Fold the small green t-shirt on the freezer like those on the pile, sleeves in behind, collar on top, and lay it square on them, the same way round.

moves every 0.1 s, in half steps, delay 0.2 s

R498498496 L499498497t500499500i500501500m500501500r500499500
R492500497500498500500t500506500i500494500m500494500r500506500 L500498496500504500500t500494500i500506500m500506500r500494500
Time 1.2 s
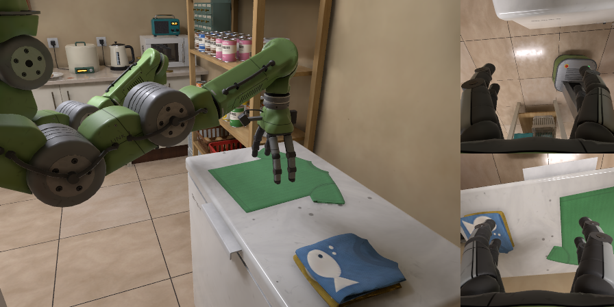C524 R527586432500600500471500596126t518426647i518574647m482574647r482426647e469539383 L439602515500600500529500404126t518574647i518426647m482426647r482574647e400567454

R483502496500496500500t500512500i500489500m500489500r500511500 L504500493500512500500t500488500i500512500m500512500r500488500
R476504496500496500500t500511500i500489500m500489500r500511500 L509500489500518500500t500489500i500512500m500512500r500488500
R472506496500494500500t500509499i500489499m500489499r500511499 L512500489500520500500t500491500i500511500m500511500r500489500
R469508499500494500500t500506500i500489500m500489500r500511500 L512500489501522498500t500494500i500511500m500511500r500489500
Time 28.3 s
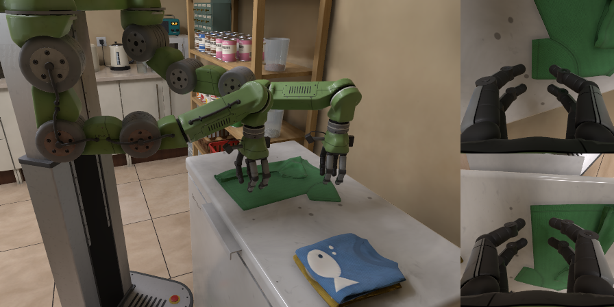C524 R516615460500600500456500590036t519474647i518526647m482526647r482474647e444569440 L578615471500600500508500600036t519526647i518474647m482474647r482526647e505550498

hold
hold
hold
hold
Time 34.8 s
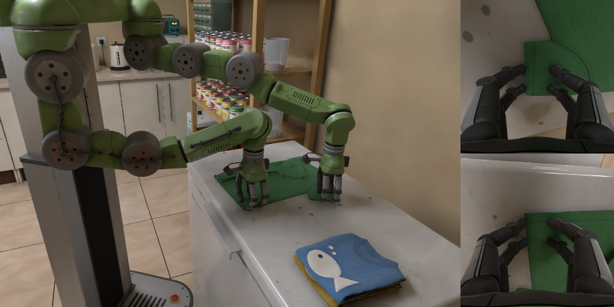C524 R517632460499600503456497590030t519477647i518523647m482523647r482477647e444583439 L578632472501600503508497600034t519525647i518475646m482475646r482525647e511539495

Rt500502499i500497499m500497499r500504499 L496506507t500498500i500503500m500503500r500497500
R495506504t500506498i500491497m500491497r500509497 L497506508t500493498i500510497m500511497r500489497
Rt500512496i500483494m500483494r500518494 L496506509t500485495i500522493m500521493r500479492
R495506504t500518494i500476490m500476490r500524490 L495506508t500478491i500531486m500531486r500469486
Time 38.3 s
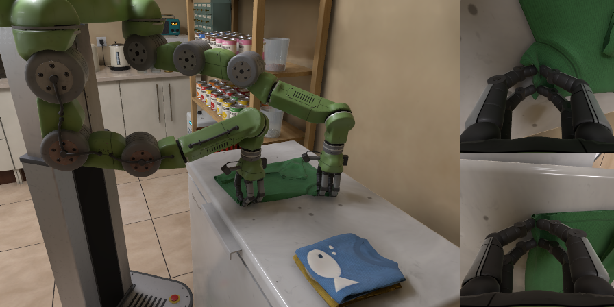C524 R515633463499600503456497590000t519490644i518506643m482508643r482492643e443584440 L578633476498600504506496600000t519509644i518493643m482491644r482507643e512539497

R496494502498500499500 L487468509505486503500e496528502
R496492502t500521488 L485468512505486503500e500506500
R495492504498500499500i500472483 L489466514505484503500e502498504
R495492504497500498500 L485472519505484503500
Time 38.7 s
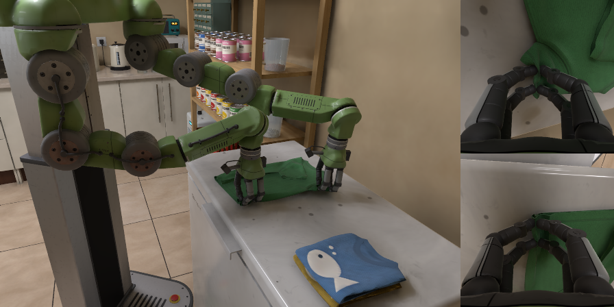C524 R515633463500600502456498590000t519490644i518506643m482508643r482492643e442584441 L578629477493600506498494600000t519509644i518493643m482491644r482507643e510552498

R495490504 L483468522504484500500
R497490505498500499500 L480468528503482499500
R496490507496500500500 L478470531501480498500
R493490507 L478472531502482497500
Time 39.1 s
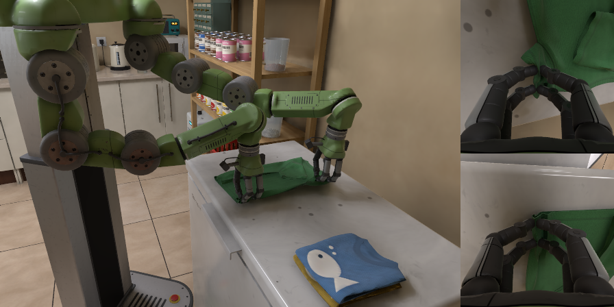C524 R515631464501600500455501590000t519490644i518506643m482508643r482492643e442583441 L576621481491599508485490598000t519509644i518493643m482491644r482507643e508558500

L484482521503488499500
L492494509502496501500
hold
hold
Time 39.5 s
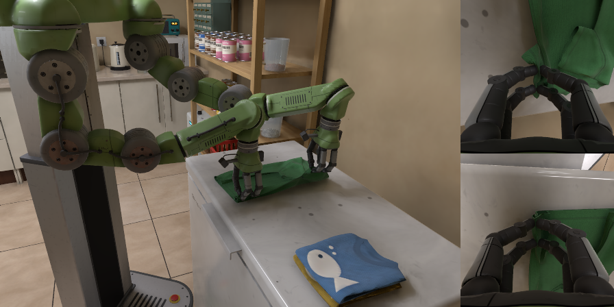C524 R514629466501600498455502590000t519490644i518506643m482508643r482492643e442582442 L573617486492599508474490596000t519509644i518493643m482492644r482507643e504566503

R498498499
hold
L494496498
R497498501
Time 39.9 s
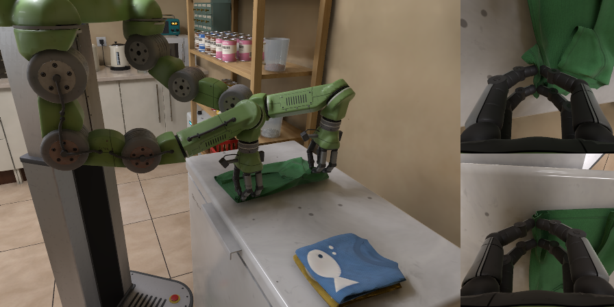C524 R514629465501600498456502590000t519490644i518506643m482508643r482492643e442582442 L573617486492599508474490596000t519509644i518493643m482492644r482507643e505566503

hold
hold
hold
R496492502498500499500 L486484517502490497500
R494486506495500497500 L478472534503482495500
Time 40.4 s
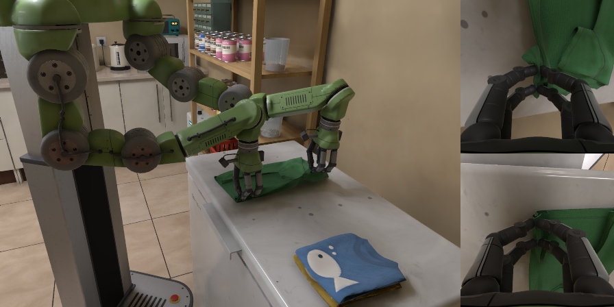C524 R514629465501600498455502590000t519490644i518506643m482508643r482492643e442582442 L573617486492599508474490596000t519509644i518493643m482492644r482507643e504566503

R492488509 L473476542502478497500
R491492511497500498500 L471484545501478498500
R491496511497500498500 L472492546501478498500
R494496510497500498500 L474496545503478499500
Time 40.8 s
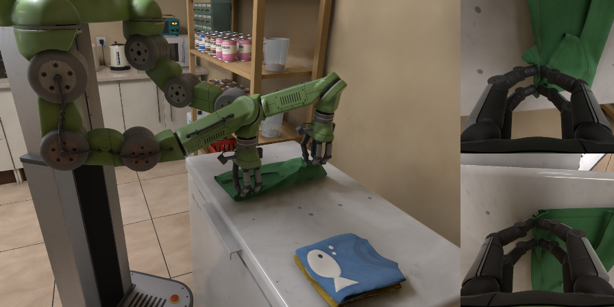C524 R513627467502600495456505589000t519490644i518506643m482508643r482492643e441582443 L569613493493599509462489592000t519509644i518493643m482492644r482507643e501570506

R495498508 L475502543504480500500
R493500507498500499500 L476506541503480502500
R493502507497500498500 L475512539503480502500
R493502507497500498500 L477516535503480502500
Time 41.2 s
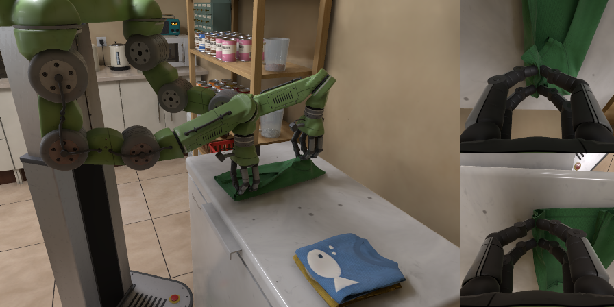C524 R512627469504600493456508589000t519490644i518506643m482508643r482492643e440581444 L564613503493599509448488585000t518509644i518493643m482492644r482507643e496572511

R494502506497500498500 L481518530503480502500
R495504504 L483520527503480502500
R495504504498500499500 L486524522503482502500
R495504504498500499500 L488524518503484502500
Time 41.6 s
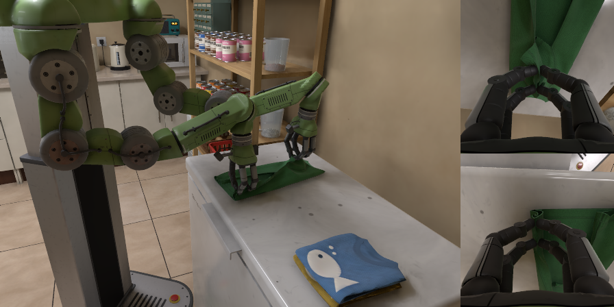C524 R511627471505599491456511589000t519490644i518506643m482508643r482492643e440582445 L560617510490599510436486575000t518509644i518493643m482492644r482507643e492574515

R496506502497500498500 L491522513503484499500
R496506502 L492524509503486499500
R497506501498500499500 L491524506502488501500
R497504501 L494520506502488501500
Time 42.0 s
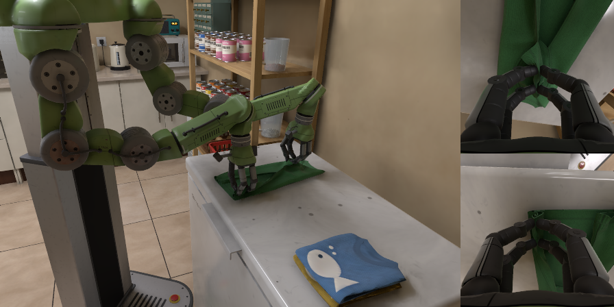C524 R511629471506599489456513589000t519490644i518506643m482508643r482492643e439583446 L558622514488599511427484566000t518509644i518493643m482492644r482507643e491578517

R497504501498500499500 L496518502503488499500
R497504498 L497516501503490499500
R497502498 L496510500500494500500
Le497462501
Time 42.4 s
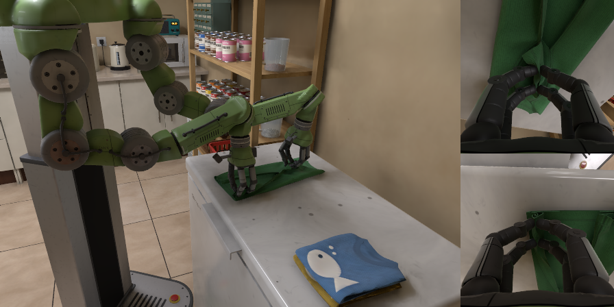C524 R511630472506599488456514589000t519490644i518506643m482508643r482492643e439583446 L557627515486598511422482560000t518509644i518493643m482492644r482507643e490582518

hold
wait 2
Le498460499
L499498497
hold
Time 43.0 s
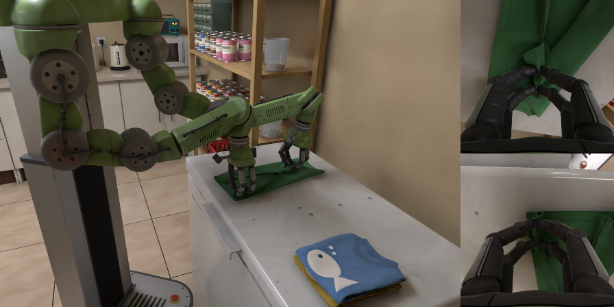C524 R511630472507599488456514589000t519490644i518506643m482508643r482492643e439584446 L557628516486598510421483558000t518509644i518493643m482492644r482507643e490583518

R498500496
hold
hold
hold
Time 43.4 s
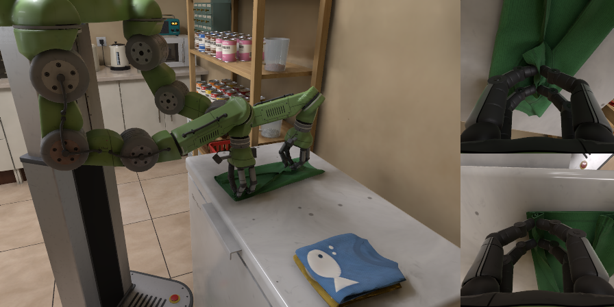C524 R511631471506599488456514589000t519490644i518506643m482508643r482492643e439584446 L557628515486598510421483558000t518509644i518493643m482492644r482507643e491583518

R497498501 L501482491496514495500
L504470483489528491500
L508466477488534490500
L508466472488534490500
R498498499 L513466465491532492500m500530481
